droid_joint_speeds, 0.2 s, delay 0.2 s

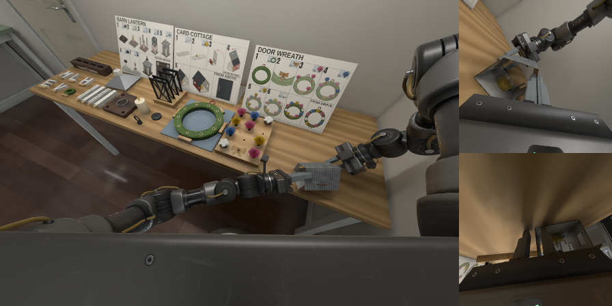R joints 103 20 140 99 71 21 69, 418 -379 796, -3 62 -79, -100 -6 -1, 21. L joints 28 2 -77 94 -2 0 -103, 354 -266 865, 15 -98 13, -67 0 74, 0. Torso joints 667. Base. Camera 120 2 1350, 56 1 -83, 1 -100 0

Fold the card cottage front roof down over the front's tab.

[0.00, 0.00, 0.00, 0.00, 0.00, 0.00, 0.00, 0.81, 0.00, 0.00, 0.00, 0.00, 0.00, 0.00, -0.02, 1.00, 0.000, 0.000, 0.000, 0.00]
